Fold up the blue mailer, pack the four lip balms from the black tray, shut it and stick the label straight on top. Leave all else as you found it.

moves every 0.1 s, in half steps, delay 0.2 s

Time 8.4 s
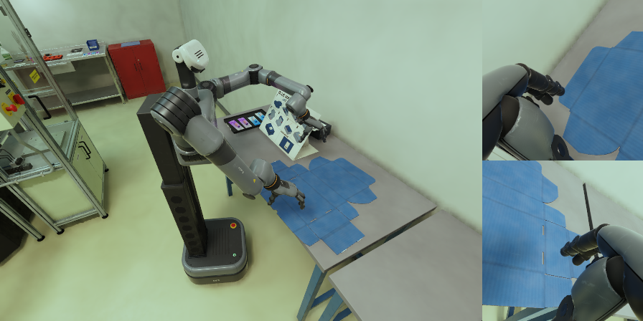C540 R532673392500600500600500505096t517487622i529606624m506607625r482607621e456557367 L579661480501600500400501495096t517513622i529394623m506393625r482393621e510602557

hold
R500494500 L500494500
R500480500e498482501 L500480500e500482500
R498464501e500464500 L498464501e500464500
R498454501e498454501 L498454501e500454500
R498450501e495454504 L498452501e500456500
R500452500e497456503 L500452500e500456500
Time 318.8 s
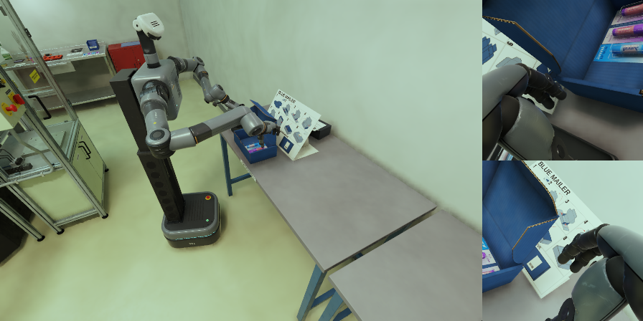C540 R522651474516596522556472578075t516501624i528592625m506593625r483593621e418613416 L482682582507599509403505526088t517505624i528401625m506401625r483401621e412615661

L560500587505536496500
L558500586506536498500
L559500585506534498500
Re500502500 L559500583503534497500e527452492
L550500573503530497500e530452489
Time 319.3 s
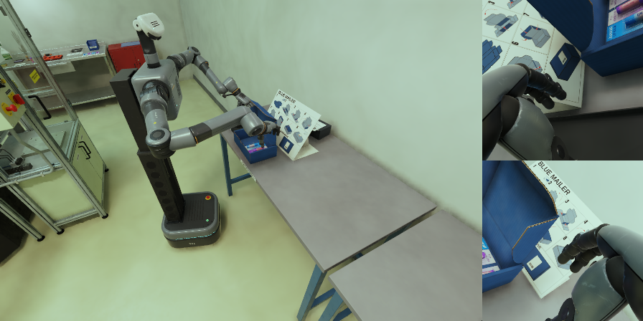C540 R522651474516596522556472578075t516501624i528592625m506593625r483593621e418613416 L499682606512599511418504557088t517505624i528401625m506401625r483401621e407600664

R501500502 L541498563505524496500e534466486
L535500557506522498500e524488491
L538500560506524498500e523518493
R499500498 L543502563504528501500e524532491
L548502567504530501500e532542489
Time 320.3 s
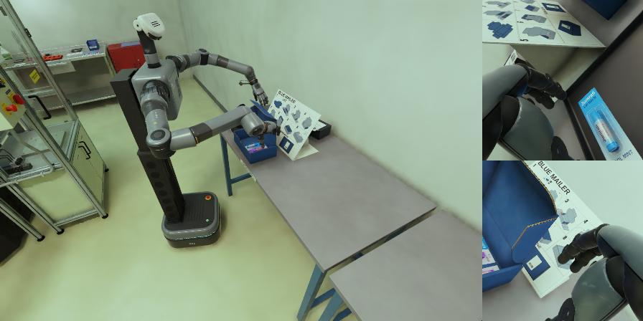C540 R522651474516596522556473578075t516501624i528592625m506593625r483593621e418613416 L525683643522597509458501591088t517505624i528401625m506401625r483401621e424602657

hold
R500500500 L500500500
L503514495
L507546481
L509570473500498500500
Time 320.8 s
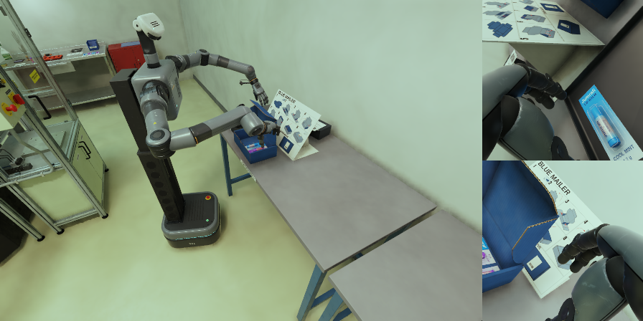C540 R522651474516596522556472578075t516501624i528592625m506593625r483593621e418613416 L525683643522597510459500591088t517505624i528401625m506401625r483401621e425603657

L509572473
L507562479500498500500e521528479
L505546488
L503534495
L499532496
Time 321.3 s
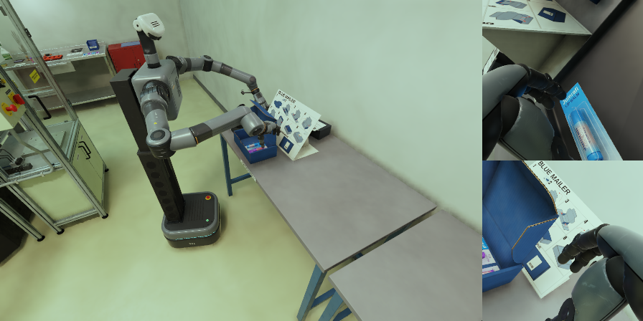C540 R522651474516596522556473578075t516501624i528592625m506593625r483593621e418613416 L527700637522597510458500591088t517505624i528401625m506401625r483401621e430611652

L498526499
L498514501
L500504500
L502500499
Lt500495500i500505500m500504500r500504500
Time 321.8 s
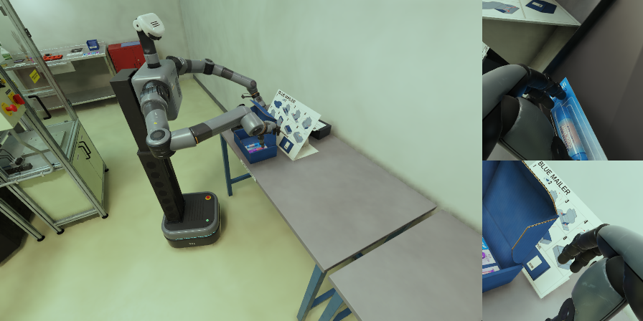C540 R522651474516596522556473578075t516501624i528592625m506593625r483593621e418613416 L527706636522597510458500591088t517505624i528401625m506401625r483401621e432616649

hold
Lt500495500i500505500m500505500r500504500
Lt500495500i500505500m500505500r500504500
Lt500495500i500505500m500505500r500504500
Lt499500500i500501500m500505500r500504500
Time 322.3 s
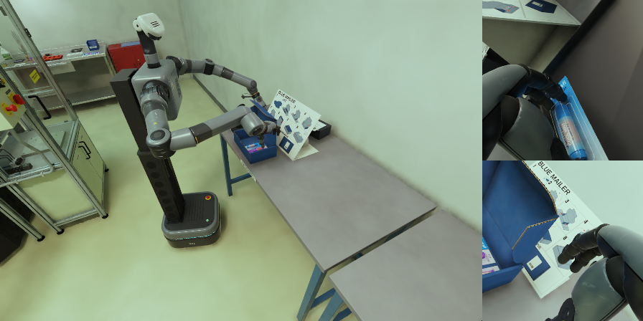C540 R522651474516596522556472578075t516501624i528592625m506593625r483593621e418613416 L527706636522597510458500591077t517500624i528407625m506406625r483405621e432616649

Lt500495501i500502501m500501500r501506500
Lt500489501i500504501
Lt501484501i499507501m500502500
Li499508500
Lm500504500
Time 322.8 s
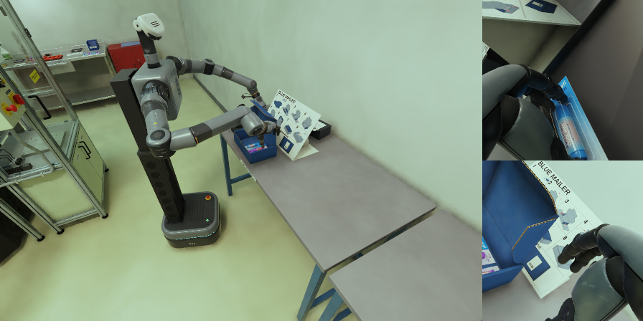C540 R522651474516596522556472578075t516501624i528592625m506593625r483593621e418613416 L527706636522597510458500591074t517498624i528408625m506407625r484413621e432616649

Lt501488500
hold
hold
hold
hold
L499498498
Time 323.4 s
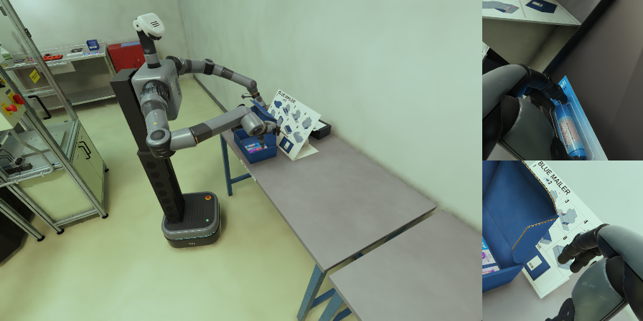C540 R522651474516596522556472578075t516501624i528592625m506593625r483593621e418613416 L527706636522597510458500591073t517497624i528408625m506407625r484413621e432616649

hold
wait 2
L500474500
L500446500
L498420501
L495408497500498500500e479440527
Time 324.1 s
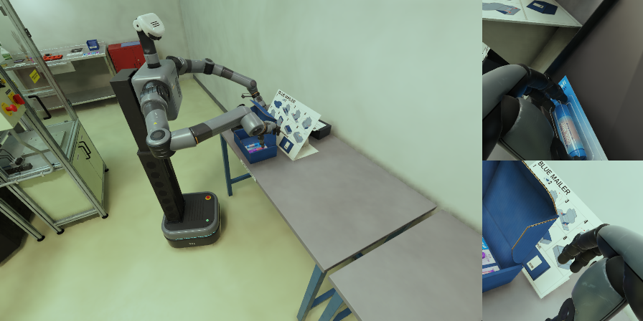C540 R522651474516596522556473578075t516501624i528592625m506593625r483593621e418613416 L527704636522597510458500591073t517497624i528408625m506407625r484413621e432615650

L484418486500492500500e470432527
L468442469500484500500e463440529
L454470455500478500500
L443492446501474502500
L445496445500472500500
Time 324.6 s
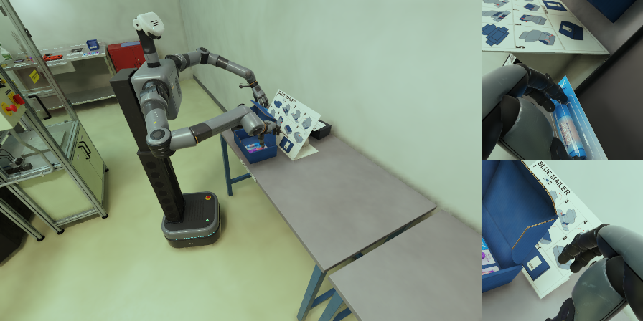C540 R522651474516596522556472578075t516501624i528592625m506593625r483593621e418613416 L524683633522597512452500588073t517497624i528408625m506407625r484413621e424599657

L447500444498474501500
L450500448498478501500
L447502446498476501500e459528518
L439502438498470501500e455542519
L431500432500466500500e466538512
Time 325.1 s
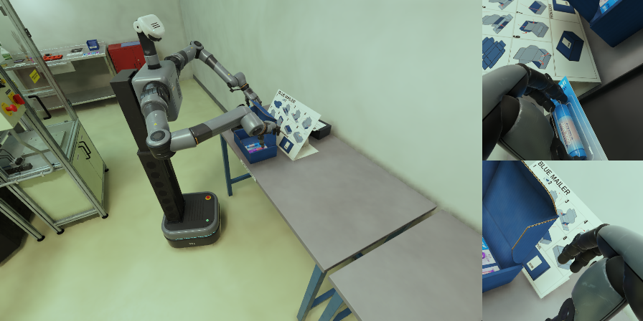C540 R522651474516596522556472578075t516501624i528592625m506593625r483593621e418614416 L509682619517597517432499574073t517497624i528408625m506407625r484413621e414591662

L427498427501464498500t502488501e481534505
L429496425501464498500
L429498425500464500500
L429500427500464500500
R500500500 L427500427500464500500
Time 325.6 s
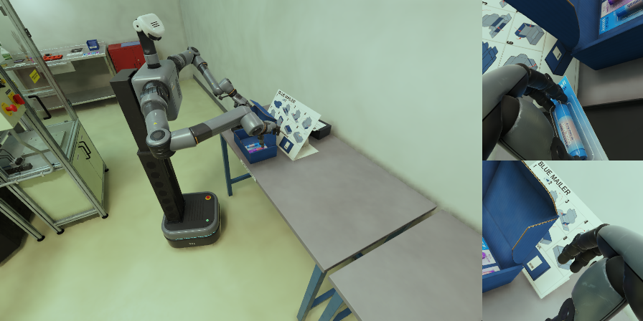C540 R522651474516596522556472578075t516501624i528592625m506593625r483593621e418613416 L489682600512597522413500549073t517497624i528408625m506407625r484413621e407601665

L429500427500464500500
L439500426501464502500
L465502421501464502500e571590434
L506506411502464501500e590588408
L538506406502466501500e599572389
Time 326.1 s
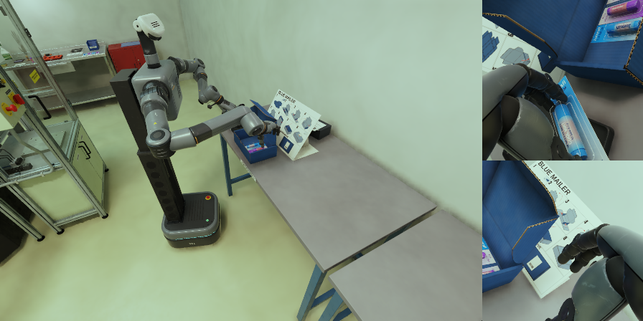C540 R522651474516596522556473578075t516501624i528592625m506593625r483593621e418613416 L470681580504597523401501515073t518497624i528408625m506407625r484413621e414620658

L547506403502466501500e593554380
L545504404502466501500e575544375
L543502403500464500500e555536372
L550504421500468500500
R499500502 L573504465500480500500
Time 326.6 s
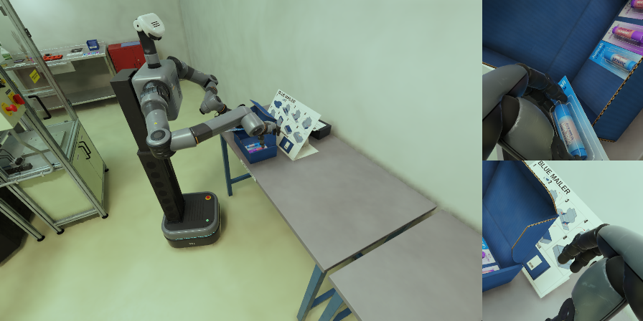C540 R522651474516596522556473578075t516501624i528592625m506593625r483593621e418613416 L477682555495597524402500480073t518497624i528408625m506407625r484413621e438639628

L590512502499490498500
L583532520498494499500
L561552524e505496503
L527564521499500498500e496504507
L503566518e486514508
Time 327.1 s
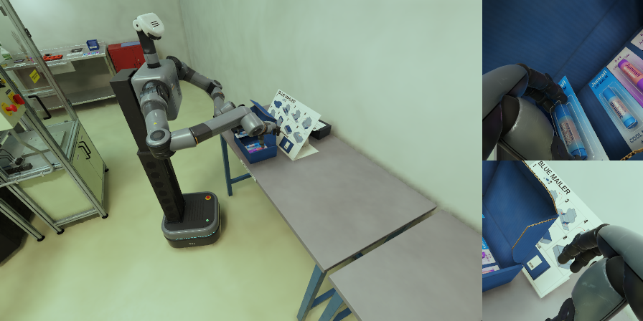C540 R522651474516596522556473578075t516501624i528592625m506593625r483593621e418613416 L496686546490597523408500462073t518497624i528408625m506407625r484413621e445640611

R497498497 L495562512e485516506
L498552509e490512503
L502540506
L503528503t500493500i500505500m500503500
Lt500499500i500501500m500501500
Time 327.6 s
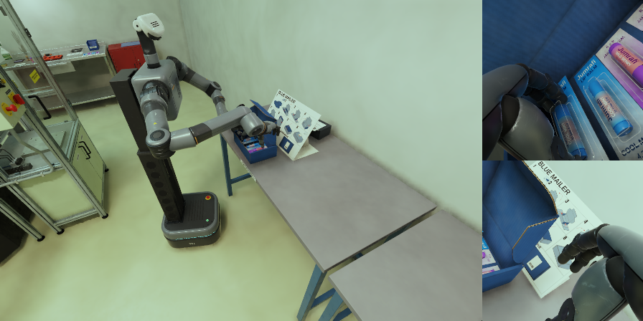C540 R522651474516596522556472578075t516501624i528592625m506593625r483593621e418613416 L500703550491597523408500462073t518497624i528408625m506407625r484413621e443643611

L500502500t500501500i500499500m500499500r500499500
Lt500501500i500498500m500498500r500498500
Lt500501500i500498500m500498500r500497500
Lm500498500
hold
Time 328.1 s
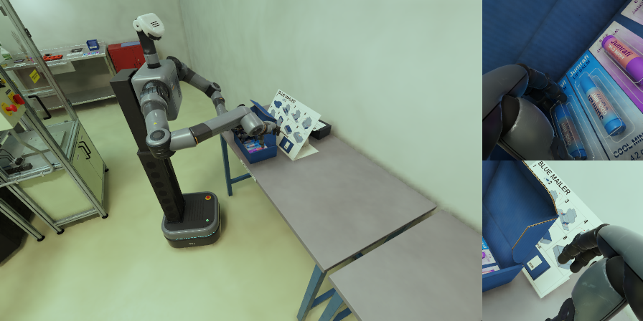C540 R522651474516596522556472578075t516501624i528592625m506593625r483593621e418613416 L500706550491597523408500462077t517499624i528406625m506406625r484412621e442644611

hold
L498468499
L496436495t500502500i500498500m500498500r500498500
L492414486i500497500r500497500
L486408479500502500500t500501500i500499500m500500499r499494500e516478499
L475424486495508497500t500501500m500501500e507480519
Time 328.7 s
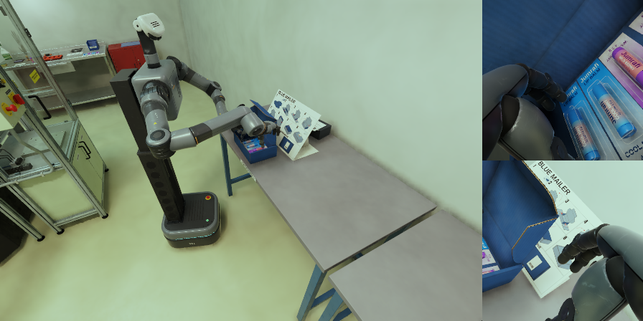C540 R522651474516596522556472578075t516501624i528592625m506593625r483593621e418613416 L500697549491597522408500462080t517501624i528404625m506403625r483409621e443642612

R500500500 L465448500488516493500t500499500i500504500m500502500r500500499
L454470515483522490500t500497500r500502500
R499498504 L447484525480524489500t500487501i499507501m500504500r500505500
R499498504 L445490526478526490500t500498500i500504500m500505500
L450490521480526489500t500499500i500502500m500501500
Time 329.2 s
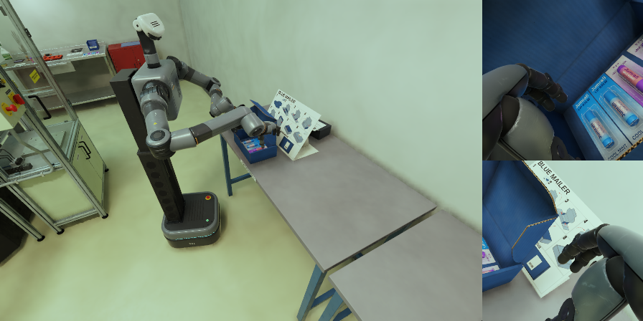C540 R522651474516596522556472578075t516501624i528592625m506593625r483593621e418613416 L491682548500599513403503475077t517499624i528407625m506405625r483407621e441639621

L468494511488516493500t500488500i499508500m500504500
Lt500502499i500499500m500502500
R501502496 Lt500496500i500503500m500503500
L501500498501500502500t500507499i500496500m500500499
Lm500499500
